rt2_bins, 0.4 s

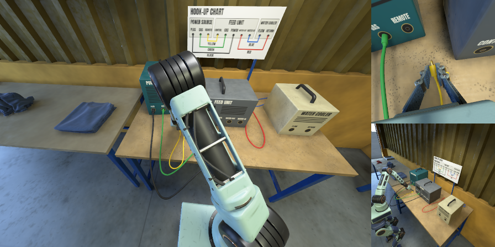R 590 243 24, 58 8 -81, 14 -99 0, 18. Base. Camera 0 143 662, 69 7 -72, 10 -100 0

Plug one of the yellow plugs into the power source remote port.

0 130 129 153 127 133 128 255 128 128 128
